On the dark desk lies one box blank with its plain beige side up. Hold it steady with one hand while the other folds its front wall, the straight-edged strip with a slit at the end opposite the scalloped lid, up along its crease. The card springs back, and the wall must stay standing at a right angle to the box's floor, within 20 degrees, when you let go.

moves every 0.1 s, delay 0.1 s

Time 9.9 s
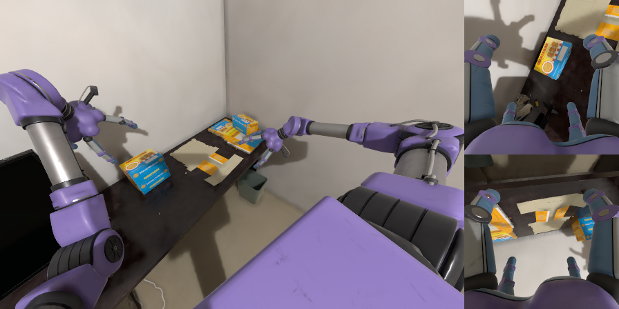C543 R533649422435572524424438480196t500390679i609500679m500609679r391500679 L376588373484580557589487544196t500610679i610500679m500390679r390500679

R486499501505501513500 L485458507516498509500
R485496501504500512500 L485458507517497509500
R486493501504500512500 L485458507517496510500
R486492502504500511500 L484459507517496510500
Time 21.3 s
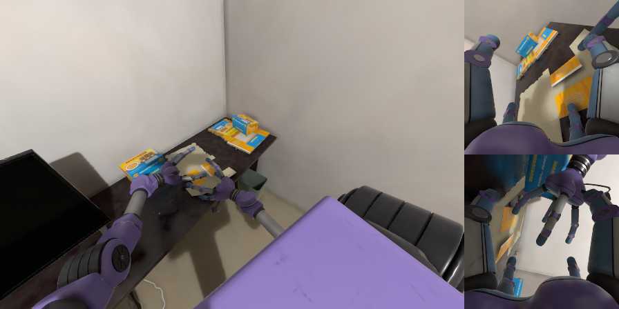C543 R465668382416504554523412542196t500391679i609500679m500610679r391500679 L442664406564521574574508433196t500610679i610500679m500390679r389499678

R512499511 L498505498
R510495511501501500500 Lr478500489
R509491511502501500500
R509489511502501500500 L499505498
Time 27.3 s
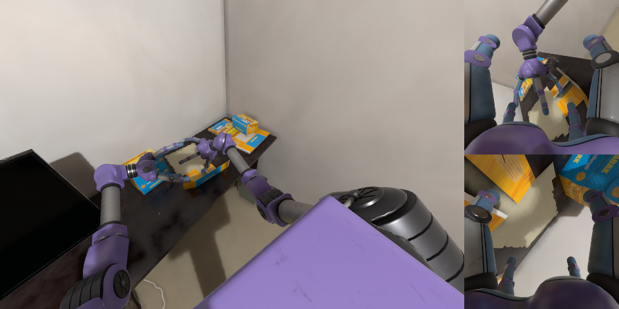C543 R442668429428564528455427551196t500390679i609500679m500610679r391500679 L437635382584521551549513414196t500610679i610500679m500390679r390500679

R509504510
R511502513
R513500517
R516500520
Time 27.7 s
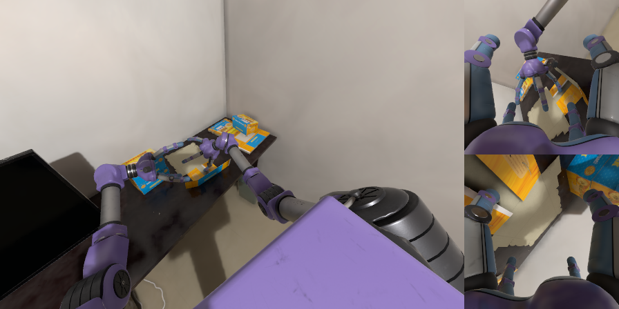C543 R446670433428564528455427551196t500390679i609500679m500610679r391500679 L437635382584521551549513414196t500610679i610500679m500390679r390500679

R516499523
R517500525
R515500525
R514500523
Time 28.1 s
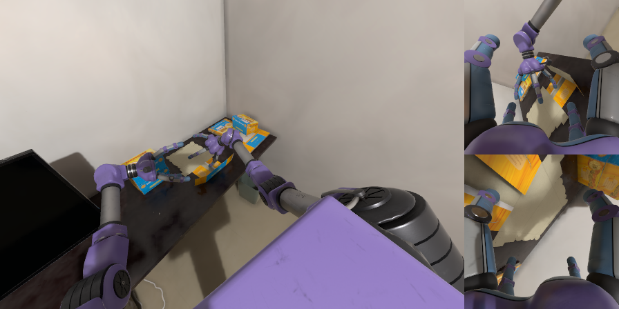C543 R453670443428564528455427551196t500390679i609500679m500610679r391500679 L437635382584521551549513414196t500610679i610500679m500390679r390500679

R512500521
R509500518
R505496513
R501489507
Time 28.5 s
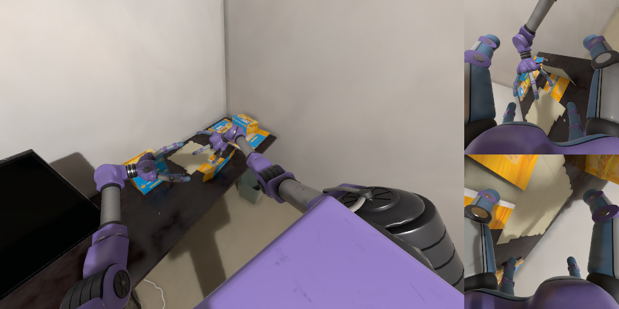C543 R457670452428564528455427551196t500390679i609500679m500610679r391500679 L437635382584521551549513414196t500610679i610500679m500390679r390500679

R498479504
R497469504
R496462504
R496460503500501500500
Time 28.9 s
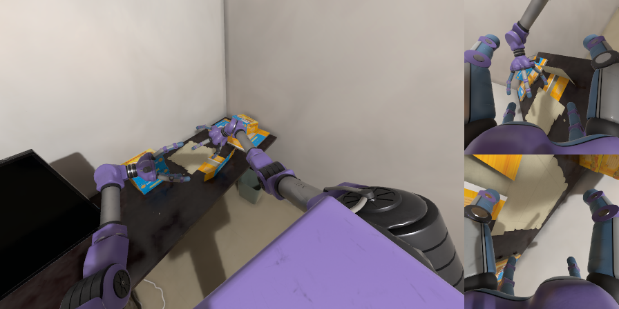C543 R457659454429564529455427551196t500390679i609500679m500610679r391500679 L437635382584521551549513414196t500610679i610500679m500390679r390500679

R497463502
R498470501
R499479501
R500490500501500500500
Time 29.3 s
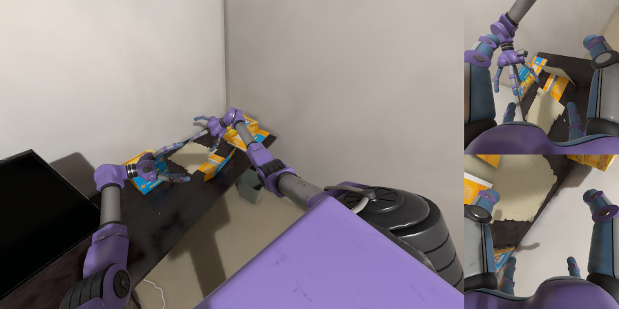C543 R455645455429564530456427551196t500390679i609500679m500610679r391500679 L437635382584521551549513414196t500610679i610500679m500390679r390500679

hold
R500501500
hold
hold
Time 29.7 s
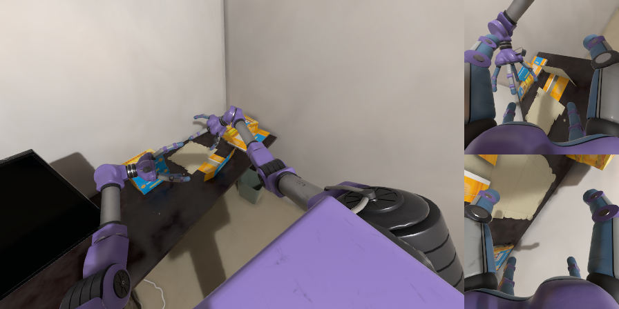C543 R456644455429563530456426551196t500390679i609500679m500610679r391500679 L437635382584521551549513414196t500610679i610500679m500390679r390500679

hold
hold
hold
hold
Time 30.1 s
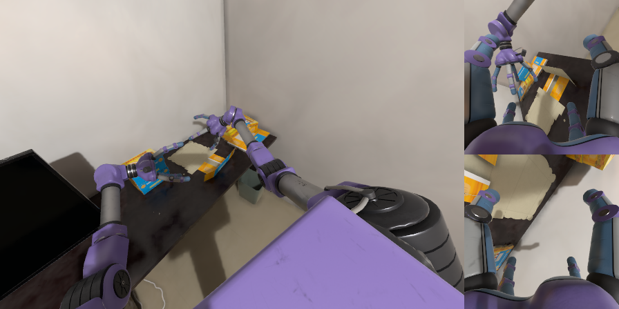C543 R456644455429563530456426551196t500390679i609500679m500610679r391500679 L437635382584521551549513414196t500610679i610500679m500390679r390500679

hold
hold
hold
hold
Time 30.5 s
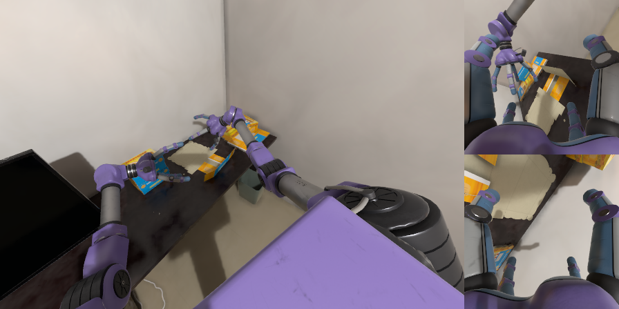C543 R456644455429563530456426551196t500390679i609500679m500610679r391500679 L437635382584521551549513414196t500610679i610500679m500390679r390500679

done
